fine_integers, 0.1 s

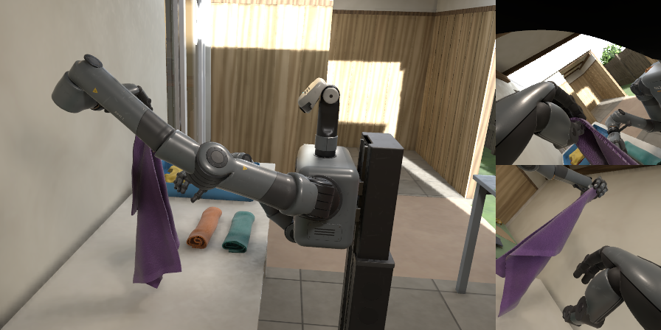R 492 -87 1060, 45 54 -71, 46 54 70, 50, tips 17 14 123, 27 80 125, 6 80 125, -16 80 121. L 553 150 1372, -27 -58 -77, 32 70 -64, 0, tips 18 -46 120, 25 -59 124, 6 -58 124, -13 -52 121. Base. Camera 157 1263 1605, 9 -95 -30, -99 -11 3
49172,-8750,106003,9225,25230,10367,4952,1688,1375,12339,2653,7960,12468,560,7994,12462,-1554,7985,12071,55323,15030,137197,-6029,-27575,9987,0,1777,-4579,11976,2458,-5883,12404,560,-5769,12429,-1306,-5249,12103,0,0,0

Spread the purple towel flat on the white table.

49165,-8749,106007,9225,25229,10368,4975,1693,1352,12338,2643,7962,12469,560,8006,12462,-1546,8003,12074,55322,15033,137194,-6027,-27570,9993,0,2148,-6795,10787,2317,-4130,11654,560,-4773,11940,-1318,-5287,12105,4,0,1
